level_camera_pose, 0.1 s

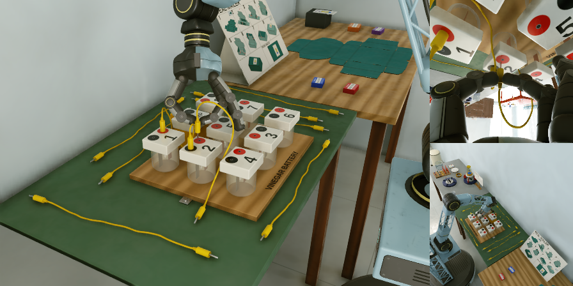R -39 455 889, 2 87 -50, 100 0 3, 5, tips 0 -16 159, 30 95 176, 0 12 161, -30 95 176. Base. Camera 598, 0 50 87, 100 0 0
R490614472502587450600500503005t500500500i500500500m500500500r500500500 B500500500

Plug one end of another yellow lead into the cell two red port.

R491613472502587450600500503000t500509494m500484490
